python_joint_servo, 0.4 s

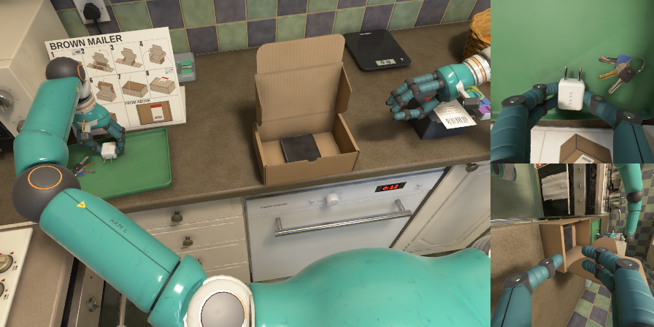R joints 132 102 -96 105 -16 67 107, 447 -203 1105, -2 87 -50, -2 50 87, 27, tips 0 -22 145, 12 22 147, -12 22 147. L joints 130 82 -108 59 -67 90 91, 573 501 979, 0 1 -100, -2 100 1, 30, tips 0 22 145, 12 -25 146, -12 -25 146. Torso joints 392. Base. Camera -45 184 1617, 62 -5 -79, -14 -99 -5
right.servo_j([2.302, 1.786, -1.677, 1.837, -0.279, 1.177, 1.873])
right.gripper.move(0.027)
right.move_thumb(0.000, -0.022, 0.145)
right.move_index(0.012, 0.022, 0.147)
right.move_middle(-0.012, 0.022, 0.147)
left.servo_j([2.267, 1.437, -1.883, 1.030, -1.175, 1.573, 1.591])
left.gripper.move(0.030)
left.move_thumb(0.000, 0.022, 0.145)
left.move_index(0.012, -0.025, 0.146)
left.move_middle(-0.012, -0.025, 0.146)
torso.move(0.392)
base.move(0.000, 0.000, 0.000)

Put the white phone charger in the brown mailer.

right.move_thumb(0.000, -0.023, 0.145)
right.move_index(0.012, 0.021, 0.146)
left.servo_j([2.376, 1.430, -1.849, 1.018, -1.202, 1.709, 1.625])
left.gripper.move(0.015)
left.move_thumb(0.000, -0.006, 0.131)
left.move_index(0.012, 0.000, 0.137)
left.move_middle(-0.012, -0.002, 0.138)
